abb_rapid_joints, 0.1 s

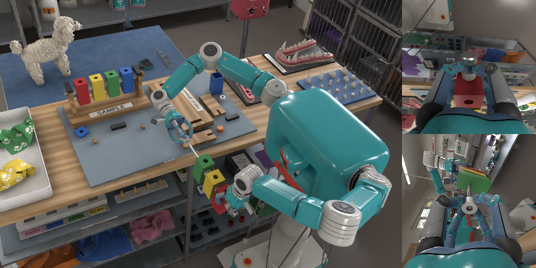R joints 83 83 -95 91 8 71 -79, 451 -261 173, -9 98 -18, -48 -20 -85, 21, tips 0 -16 122, 18 0 122, 0 18 122, -16 0 123. L joints 111 49 -93 106 -66 59 124, 426 57 123, 3 -27 -96, 64 74 -19, 36, tips 0 10 121, 10 0 123, 0 -40 122, -40 0 122. Torso joints 389. Base. Camera 949 737 1256, -36 -63 -69, -89 44 6
T_ROB_R: MoveAbsJ [82.6,82.7,-95.5,90.9,8.0,70.7,-79.3], vmax, fine, tool0;
T_ROB_R: g_MoveTo 20.8;
T_ROB_R: Set_thumb [0.0,-16.2,122.4];
T_ROB_R: Set_index [17.9,0.0,122.2];
T_ROB_R: Set_middle [0.0,18.0,122.3];
T_ROB_R: Set_ring [-16.2,0.0,122.9];
T_ROB_L: MoveAbsJ [110.8,48.9,-93.4,106.4,-65.9,59.5,123.8], vmax, fine, tool0;
T_ROB_L: g_MoveTo 36.2;
T_ROB_L: Set_thumb [0.0,9.6,121.3];
T_ROB_L: Set_index [10.2,0.0,122.6];
T_ROB_L: Set_middle [0.0,-40.0,122.4];
T_ROB_L: Set_ring [-39.5,0.0,122.3];
Set_torso [388.8];
Set_base [0.0,0.0,0.0];

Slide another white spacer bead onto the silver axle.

T_ROB_R: MoveAbsJ [82.5,82.4,-95.3,91.6,8.0,69.7,-79.3], vmax, fine, tool0;
T_ROB_R: g_MoveTo 5.6;
T_ROB_R: Set_thumb [0.0,-5.9,117.3];
T_ROB_R: Set_index [1.7,0.0,114.1];
T_ROB_R: Set_middle [1.0,1.9,113.7];
T_ROB_R: Set_ring [0.0,0.0,114.7];
T_ROB_L: MoveAbsJ [110.5,49.5,-93.1,106.9,-65.8,58.7,123.7], vmax, fine, tool0;
T_ROB_L: g_MoveTo 21.2;
T_ROB_L: Set_thumb [2.0,-12.4,106.3];
T_ROB_L: Set_index [-27.8,8.0,85.6];
T_ROB_L: Set_middle [9.0,1.0,101.4];
T_ROB_L: Set_ring [2.5,5.0,99.3];
Set_base [0.1,0.0,0.0];
